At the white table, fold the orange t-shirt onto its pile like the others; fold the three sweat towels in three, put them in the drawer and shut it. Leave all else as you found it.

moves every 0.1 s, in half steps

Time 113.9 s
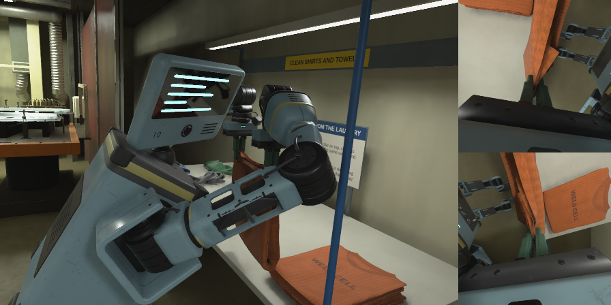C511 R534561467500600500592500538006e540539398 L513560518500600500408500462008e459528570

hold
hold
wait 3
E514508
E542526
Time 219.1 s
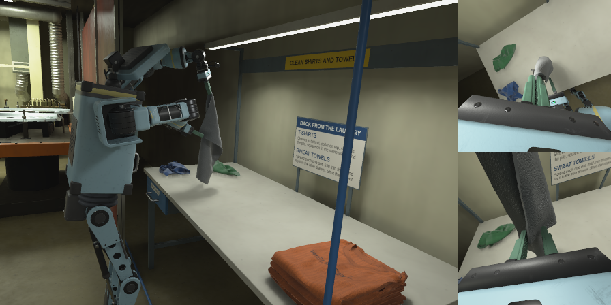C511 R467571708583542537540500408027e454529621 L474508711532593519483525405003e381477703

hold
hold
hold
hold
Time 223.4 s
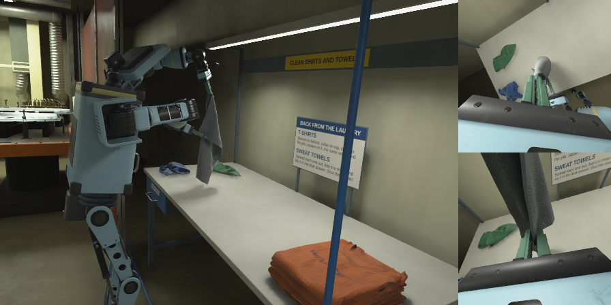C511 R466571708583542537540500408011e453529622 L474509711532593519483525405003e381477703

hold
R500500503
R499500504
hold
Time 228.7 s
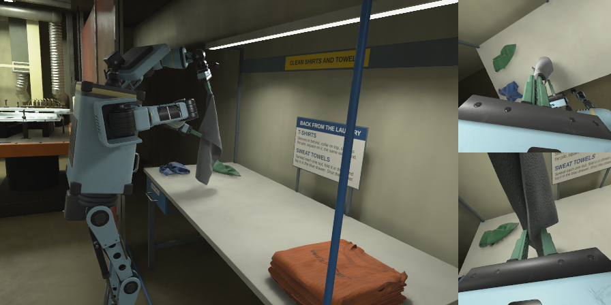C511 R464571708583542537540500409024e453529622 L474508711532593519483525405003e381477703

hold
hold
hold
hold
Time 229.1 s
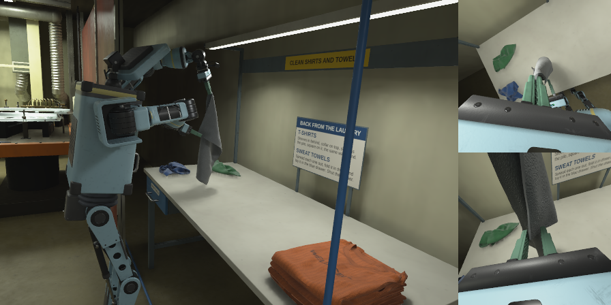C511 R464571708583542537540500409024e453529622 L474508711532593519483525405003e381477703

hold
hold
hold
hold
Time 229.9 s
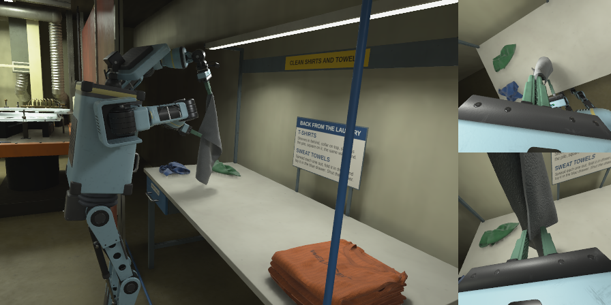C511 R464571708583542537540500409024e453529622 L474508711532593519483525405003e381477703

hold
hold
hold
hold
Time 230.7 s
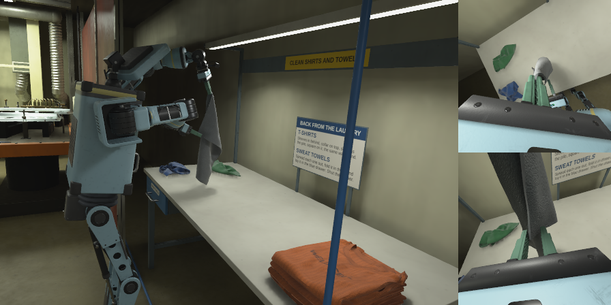C511 R464571708583542537540500409024e453529622 L474508711532593519483525405003e381477703

hold
hold
hold
hold
hold
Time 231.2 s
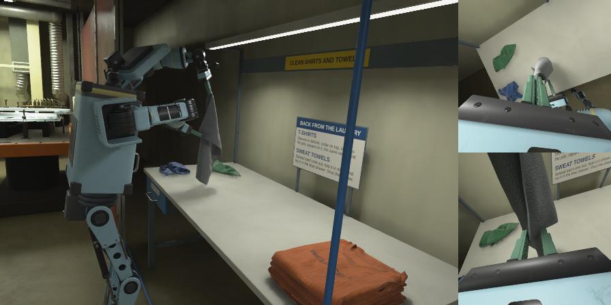C511 R464571708583542537540500409024e453529622 L474508711532593519483525405003e381477703

hold
hold
hold
hold
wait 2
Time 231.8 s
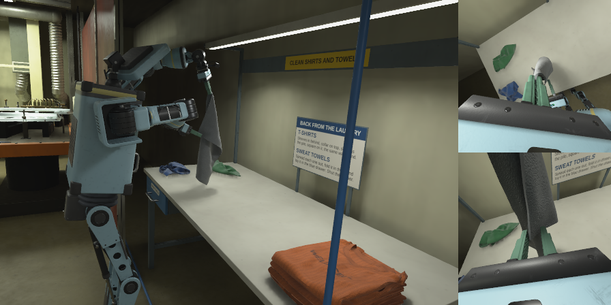C511 R464571708583542537540500409024e453529622 L474508711532593519483525405003e381477703

hold
hold
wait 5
R499500501500500500493
R497500503500500500490
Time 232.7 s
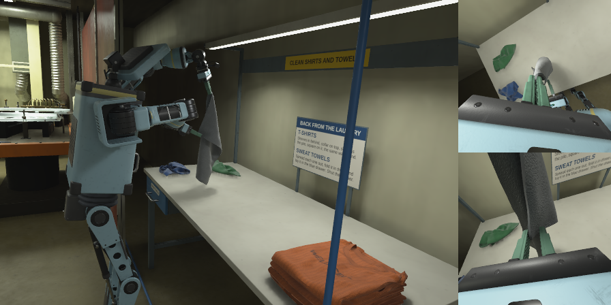C511 R464571709583542537540500409015e452529623 L474508711532593519483525405003e381477703

R496500504500500500490
R497500503500500500493
R497498503
R497498503500500500495
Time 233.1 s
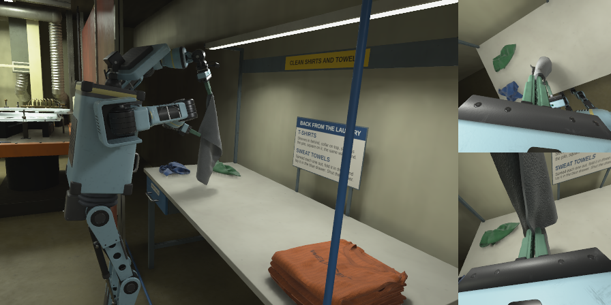C511 R463570709583542537540500408003e452529623 L474509711532593519483525405003e381477703

R497500503
R497500503
hold
hold
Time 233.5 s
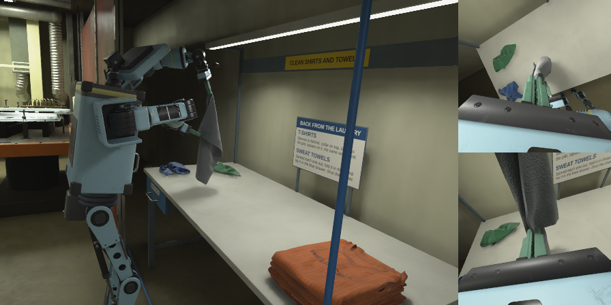C511 R463570710583542537540500409003e451529624 L474509711532593519483525405003e381477703

hold
hold
hold
hold
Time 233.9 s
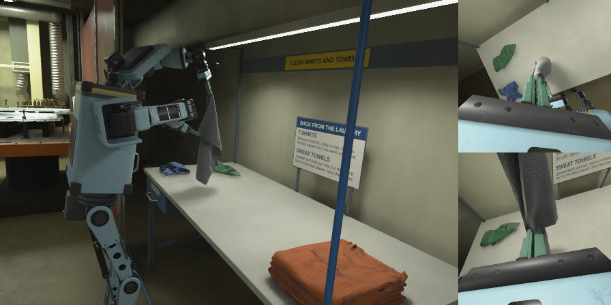C511 R463570710583542537540500409003e451529624 L474509711532593519483525405003e381477703

hold
hold
hold
hold
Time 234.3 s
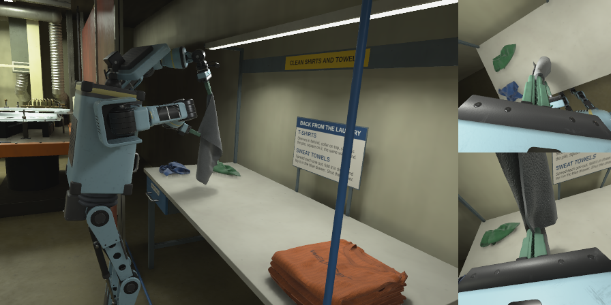C511 R463570710583542537540500409003e451529624 L474508711532593519483525405003e381477703

hold
hold
hold
hold
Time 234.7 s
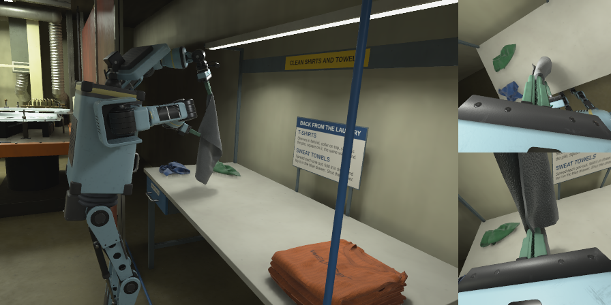C511 R463570710583542537540500409003e451529624 L474508711532593519483525405003e381477703

hold
hold
hold
hold
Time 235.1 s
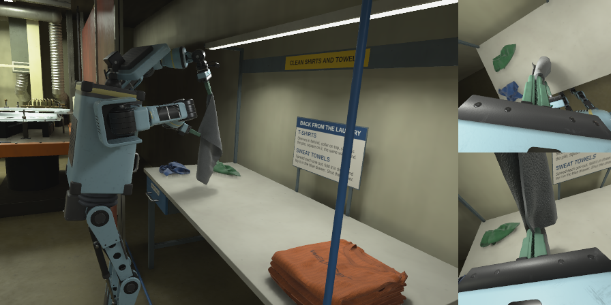C511 R463570710583542537540500409003e451529624 L474508711532593519483525405003e381477703

hold
hold
hold
hold
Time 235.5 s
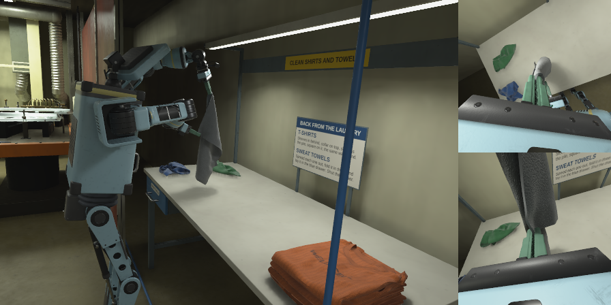C511 R463570710583542537540500409003e451529624 L474508711532593519483525405003e381477703

hold
hold
hold
R500498492499492501500 L499500499500502500500
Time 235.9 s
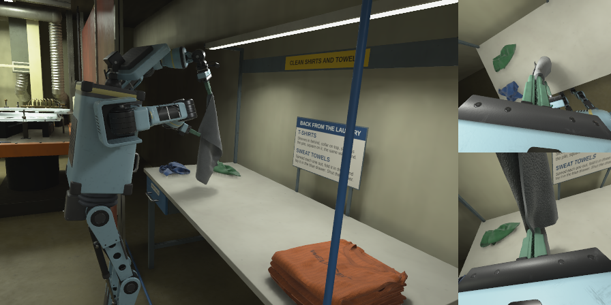C511 R462570710583542537541500409003e451529624 L474509711532593518483525405003e381477703

R499496480497486503500 L497502497501504501500
R499494475496482504500 L497500497503506500500
R499494475497482506500e536478463 L496500496503506500500
R500494473497480506500 L494502497501506501500
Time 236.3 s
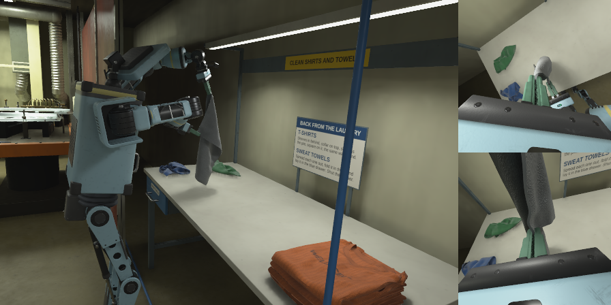C511 R462569705576546547552500415003e458526617 L474509711533593519479526406003e380476704

R501494472496478504500 L496502499503508503500
R503492470495478506500 L497502497503508503500
R503490470495478506500 L498504496503508500500
R504490469493476507500 L497504497501510499500
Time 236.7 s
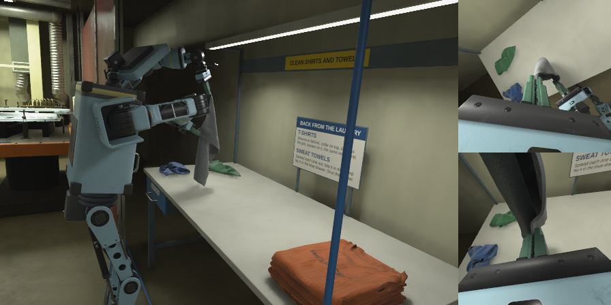C511 R463567698565551557566500425003e467522606 L473510710533593518473528408003e379476705

R504490469492476506500 L496504499501512499500
R504490466492474506500 L496504499501514499500
R504490466492474506500 L497504497501514499500
R506486463491474508500 L497504497500514497500
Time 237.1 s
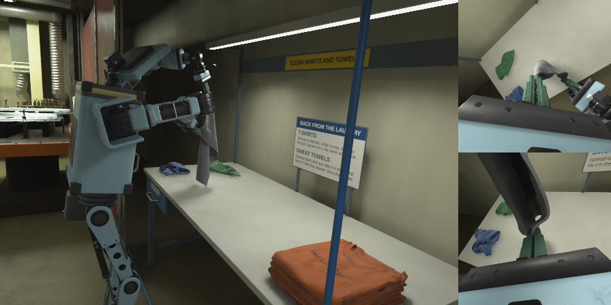C511 R463565691551557564579499438003e474519593 L472511710536592516464529411003e377476707

R508484464491474508500e522478434 L498506496500514497500
R509484463491474508500 L497506497501514499500
R512482462489474506500 L497508497501514499500
R516480461488474505500 L497506497503516497500
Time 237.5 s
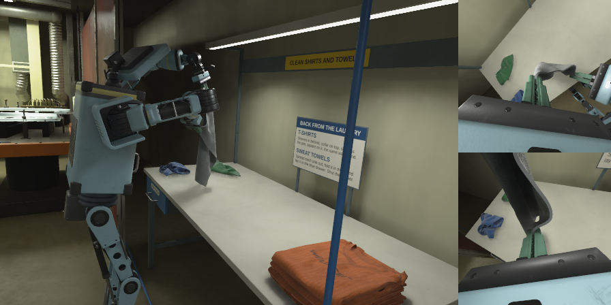C511 R465561682535564568589499455003e478515578 L472512709539591513456530416003e375476710

R523476459488476505500 L497506497501518496500
R526472456488478505500 L497506497501518496500
R529468456486478504500 L497508497503516497500
R530468457486478504500e497480446 L498508496503516497500
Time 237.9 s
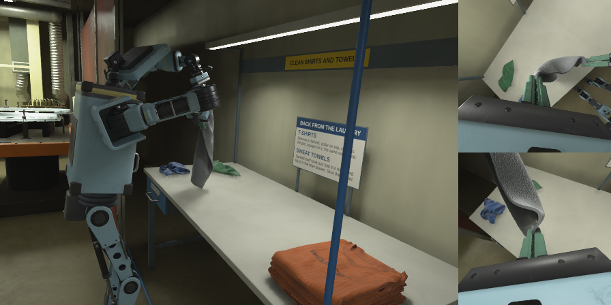C511 R470556674523571566595499468003e479512564 L471513709543590509448533421003e372477714

R530466460486478504500 L498506496501518496500
R529466462486478504500 L497506497503518494500
R528466466485478502500 L497506497504516496500
R528464469483478492500 L497506497504516496500
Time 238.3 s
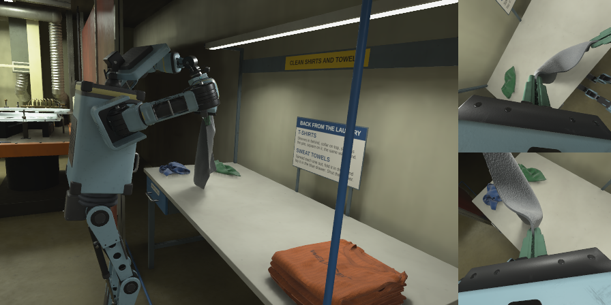C511 R476549666511578562599499483003e479510556 L471515709547588506440536429003e369479717

R528464472480478480500 L498504496504514496500
R530464476480480474500 L499504499504514496500
R530464478480482474500 L499504499504514496500
R531464480480482474500 L499506499504512496500
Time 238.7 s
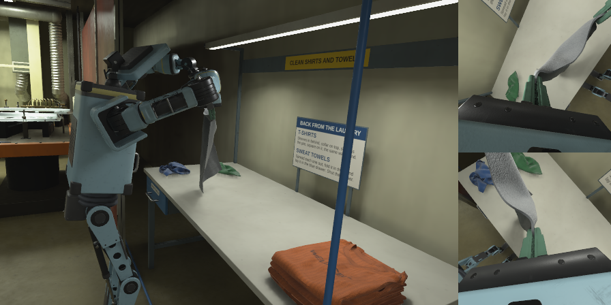C511 R484540659516585550598480502003e477505556 L470516708550586503433541438003e367480720

R530464481482482476500 L498504496504512496500e489500506
R532462483482484476500 L498504496503512497500
R530462484483484477500 L498502496503512497500
R530462487482484478500 L499502499504512496500
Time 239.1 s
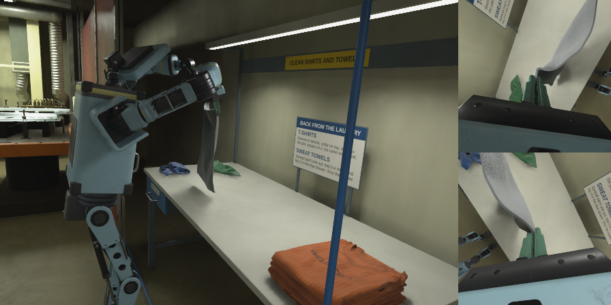C511 R490532656525588542592465518003e475500558 L470517707553585501429544445003e366481721

R531464490483484480500 L499502499504510496500
R528466493485486478500 L499502499503510497500
R527466494486486480500 L500502497503510497500
R525466496485486481500 L500504497503510497500
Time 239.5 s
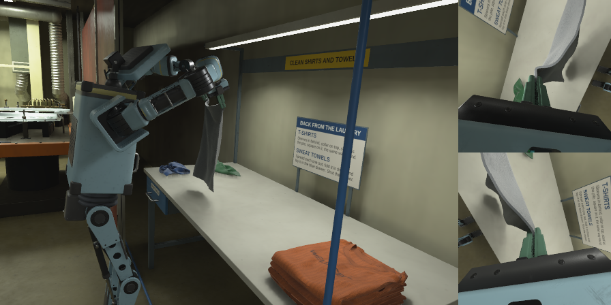C511 R496524654533588534584456532003e472496561 L470517707555583499427547451003e364482723

R524466497486488482500 L500502497504510496500
R523470499488488484500 L500502500503508497500
R520472499489490485500e486482509 L500500500503506497500
R511484499494494489500 L500500497501504499500
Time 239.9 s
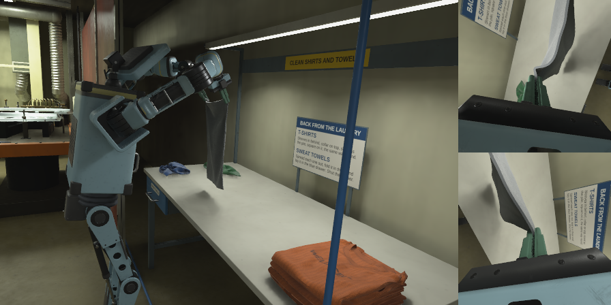C511 R501518654541586529575450543003e470492564 L470518707557582497425550456003e363483725

hold
R500502500
hold
hold
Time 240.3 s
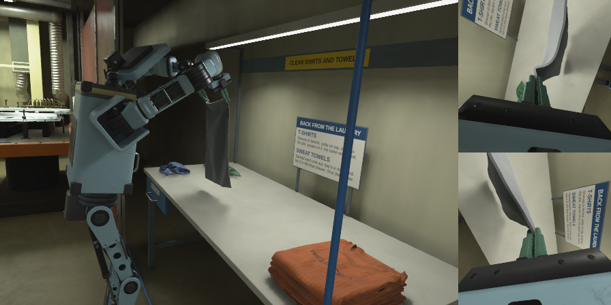C511 R501518654541586529575449543003e469492564 L470518707557582497425550457003e363483725

L500500500
hold
hold
L501500501
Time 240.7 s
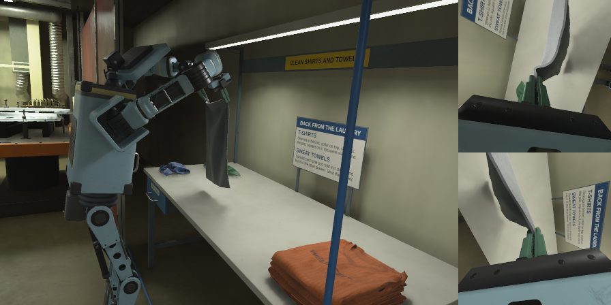C511 R501518654541586529575449543003e469492564 L470518707557582497425550457003e363483725

hold
hold
hold
E497496
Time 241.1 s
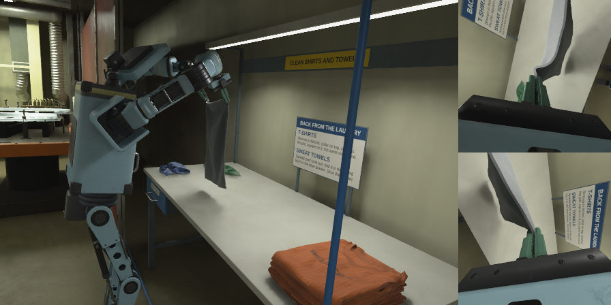C511 R501518654541586529575449543003e469492564 L470518707557582497425550457003e364483725

E483479
E465456
E454442
E459448
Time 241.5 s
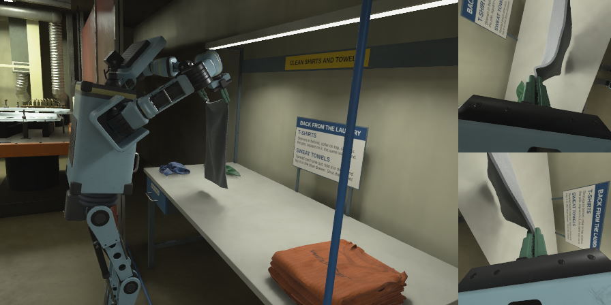C511 R501518654541586529575449543003e469492564 L470518707557582497425550457003e364483725

hold
hold
hold
hold
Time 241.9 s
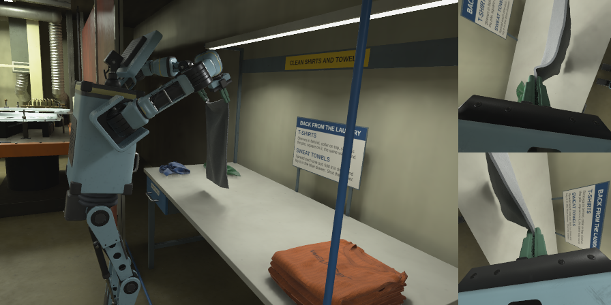C511 R501518654541586529575449543003e469492564 L470518707557582497425550457003e364483725

hold
hold
hold
hold
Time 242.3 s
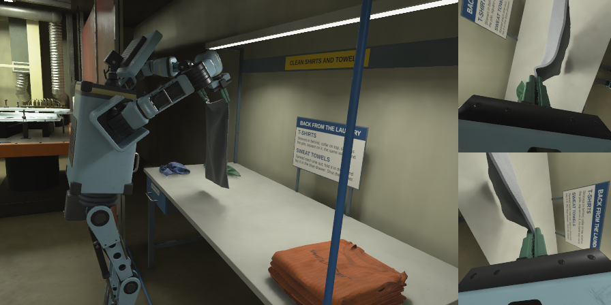C511 R501518654541586529575449543003e469492564 L470518707557582497425550457003e364483725

hold
hold
hold
hold
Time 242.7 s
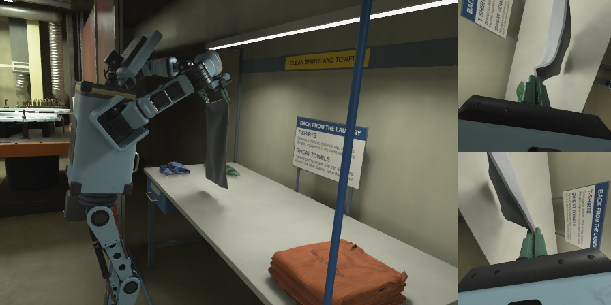C511 R501518654541586529575449543003e469492564 L470518707557582497425550457003e364483725

hold
hold
hold
hold
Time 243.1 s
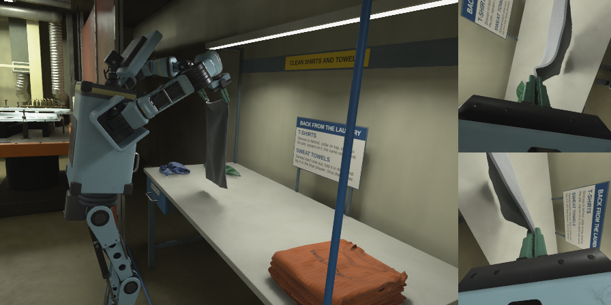C511 R501518654541586529575449543003e469492564 L470518707557582497425550457003e364483725

hold
hold
hold
hold
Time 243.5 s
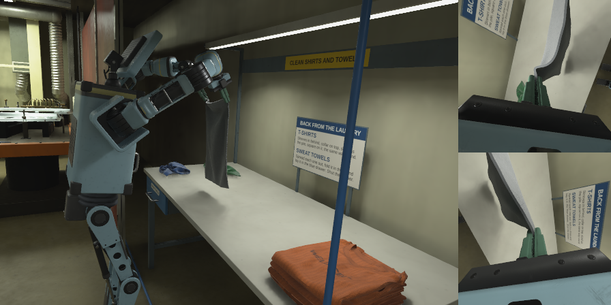C511 R501518654541586529575449543003e469492564 L470518707557582497425550457003e364483725

hold
hold
hold
hold
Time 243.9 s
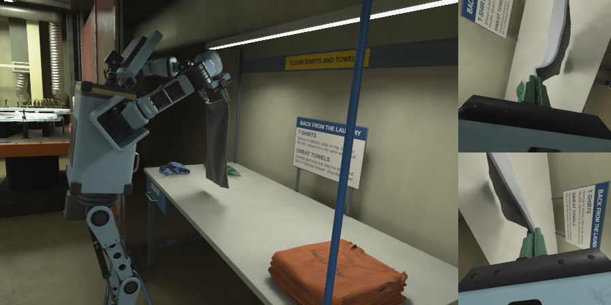C511 R501518654541586529575449543003e469492564 L470518707557582497425550457003e364483725

hold
hold
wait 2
B500498500
B500495500
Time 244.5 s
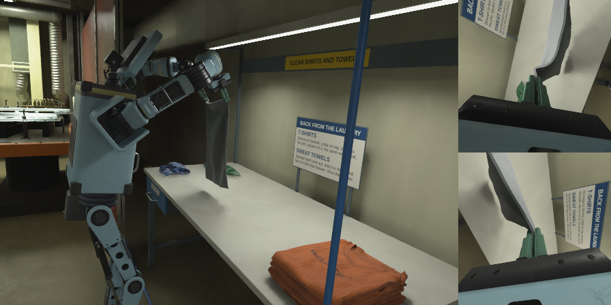C511 R501518654541586529575449543003e470492564 L470518707557582497425550456003e364483724

B501491500
L502500497 B502486500
B503482500
B504478500
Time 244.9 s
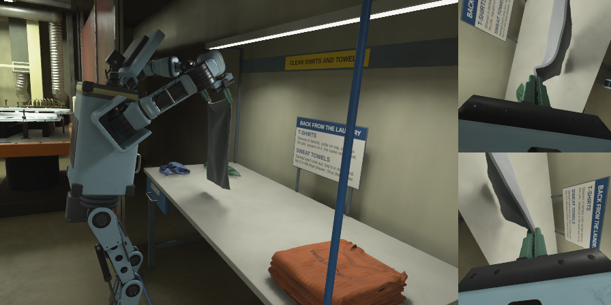C511 R505518648541586529575449543003e473492560 L474518701557582497425550456003e367483720

B504475500
B504472501
B504470501
B505467500
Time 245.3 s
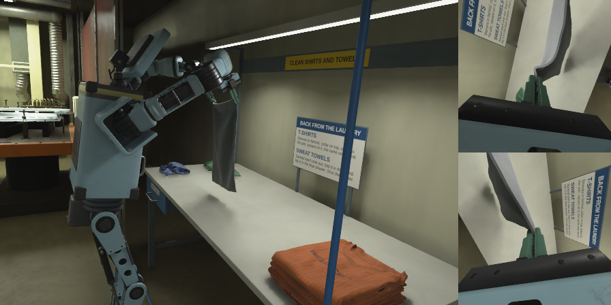C511 R512518639541586529575449543003e480492551 L482518692557582497425550456003e374483711

B505465500
B506463501
B506462501
B506461500
